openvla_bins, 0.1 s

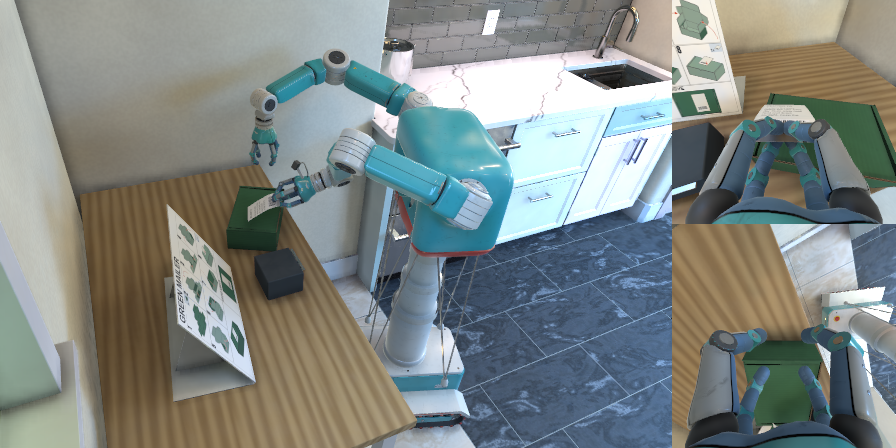R -249 -228 1746, -7 79 61, 70 48 -53, 54, tips 0 -34 123, 33 0 123, 0 34 123, -33 0 123. L -185 -75 1544, -92 37 12, -36 -93 10, 0, tips 0 8 121, 8 0 121, 0 -6 123, -6 0 123. Base. Camera 1870, 7 -78 -62

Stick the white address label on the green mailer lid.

128 128 128 128 128 128 109 128 128 128 128 128 128 128 128 128 128 128 128 120 118 140 128 136 132 0 128 128 128 127 128 128 128 128 128 128 128 127 128 128 128
